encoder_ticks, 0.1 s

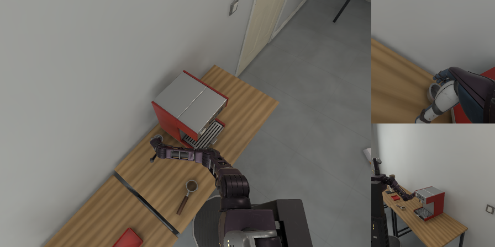R joints 7 36 0 77 1 -59 58, 462 -483 891, 7 -7 -99, 57 -82 10, 81, tips 13 -9 104, 18 87 105, 3 88 105, -11 87 102, -24 86 87. Torso joints 831. Base. Camera 203 -57 2134, 5 -43 -90, -100 1 -6
2130,2458,2052,2920,2060,1378,2709,81,13,-9,104,18,87,105,3,88,105,-11,87,102,-24,86,87,831,0,0,2048

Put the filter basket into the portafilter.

2217,2464,2068,2782,2070,1367,2708,81,13,-9,104,18,87,105,3,88,105,-11,87,102,-24,86,87,831,0,0,2048
